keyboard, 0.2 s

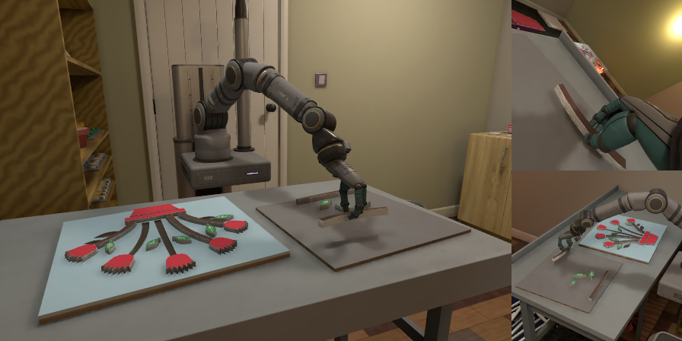R 203 262 659, 0 100 0, 43 0 -90, 10, tips 13 28 105, 18 51 105, 4 51 105. Base. Camera 329, 0 24 97, 100 2 0

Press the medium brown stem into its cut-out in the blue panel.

> a37 r2 e8 x10
